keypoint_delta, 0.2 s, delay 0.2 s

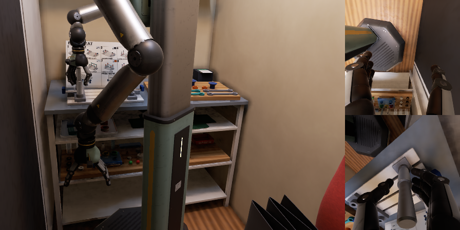R -450 386 1429, 0 100 1, -97 0 23, 40, tips 0 -29 145, 23 27 146, 0 29 147, -23 28 147. L -279 630 920, -1 100 -2, -96 -1 -29, 126, tips 0 76 145, 23 -74 147, 0 -74 147, -23 -74 147. Base. Camera 1301, 2 35 94, 100 -6 0

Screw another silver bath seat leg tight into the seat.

R499500503483499550515499450t500500500i500500500m500500500r500500500 L500500500 B500500500
